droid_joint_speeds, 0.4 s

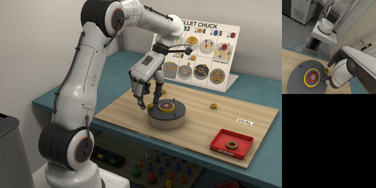R joints 0 30 87 -30 122 156, 523 24 95, 0 0 -100, -94 34 0, 22, tips 21 36 177, 21 98 179, 9 61 101, -14 58 90, -30 56 82. Torso joints 481. Base. Camera -450 -595 776, 72 49 -49, 53 -85 -6

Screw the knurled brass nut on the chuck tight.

[-0.34, -0.07, 0.07, -0.75, 0.08, -1.11, 0.84, 0.000, 0.000, 0.000, 0.000, 0.000, 0.000, -0.002, 0.001, 0.007, 0.000, -0.003, 0.006, -0.001, 0.000, 0.003, 0.000, 0.000, 0.000, 0.000]
